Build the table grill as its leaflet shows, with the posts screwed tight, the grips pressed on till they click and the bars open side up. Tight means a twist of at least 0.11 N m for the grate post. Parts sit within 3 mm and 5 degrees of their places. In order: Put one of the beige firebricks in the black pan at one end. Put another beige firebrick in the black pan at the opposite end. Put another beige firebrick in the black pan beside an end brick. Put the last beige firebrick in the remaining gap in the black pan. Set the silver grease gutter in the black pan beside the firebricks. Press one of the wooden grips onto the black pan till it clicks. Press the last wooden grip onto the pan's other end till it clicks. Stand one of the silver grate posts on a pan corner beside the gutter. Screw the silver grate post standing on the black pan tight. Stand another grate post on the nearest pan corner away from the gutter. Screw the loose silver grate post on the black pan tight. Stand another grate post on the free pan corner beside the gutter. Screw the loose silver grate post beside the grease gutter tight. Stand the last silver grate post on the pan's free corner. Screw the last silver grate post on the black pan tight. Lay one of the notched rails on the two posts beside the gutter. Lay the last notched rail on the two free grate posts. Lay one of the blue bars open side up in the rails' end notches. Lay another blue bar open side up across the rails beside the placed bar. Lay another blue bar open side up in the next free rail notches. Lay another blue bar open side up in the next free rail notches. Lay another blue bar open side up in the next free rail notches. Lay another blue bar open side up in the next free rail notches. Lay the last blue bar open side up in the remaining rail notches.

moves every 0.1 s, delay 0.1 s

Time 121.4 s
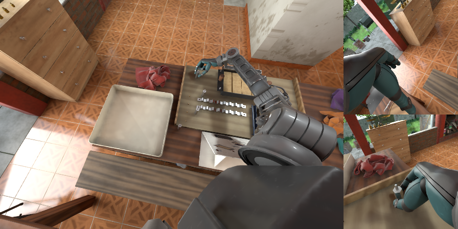C568 R540668392447571454434499575010t516529624i515564625m507545563r490543556e603616313 L373584185501600500577499436096t515512623i521394624m504394625r487393622e429595114 E450568

Rt500492500i500509500m500499504r500497506
Rm500500506r500497507
Rm500500506r500499506
Rm499500506
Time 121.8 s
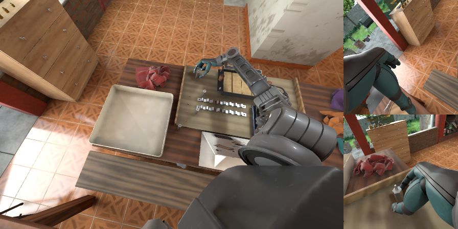C568 R540668392447571454434499575023t516521624i515573625m507544568r490540563e603616313 L373584185501600500577499436096t515512623i521394624m504394625r487393622e429595114 E450568

R501499500m499500504
R505492504r500500501
R510485508m500500501
R510478509501500501500
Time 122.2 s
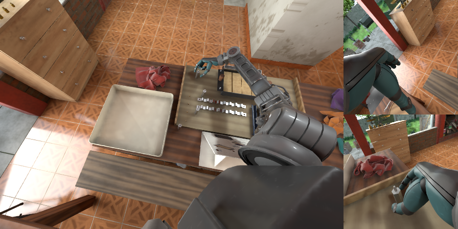C568 R543664394447571454434499575023t516520624i516574625m506544573r490540566e604615314 L373584185501600500577499436096t515512623i521394624m504394625r487393622e429595114 E450568

R507474506
R503473502500500500500m500500501
R501476501e510489501
R500486500
